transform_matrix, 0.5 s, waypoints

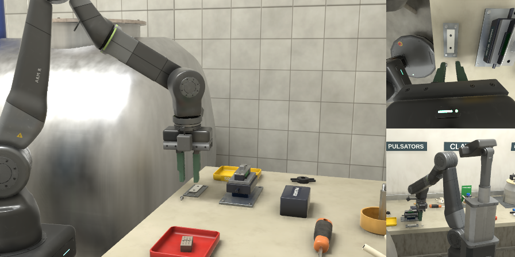R 460 142 55, 2 7 -100, 100 -3 1, 24. Camera 661 -903 367, -18 97 -18, 98 18 0
matrix: 0.033 0.999 0.017 0.460 0.997 -0.034 0.067 0.142 0.068 0.014 -0.998 0.055; gripper: 0.024

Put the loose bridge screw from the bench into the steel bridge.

matrix: 0.005 1.000 0.004 0.446 1.000 -0.005 0.000 0.137 0.000 0.004 -1.000 0.043
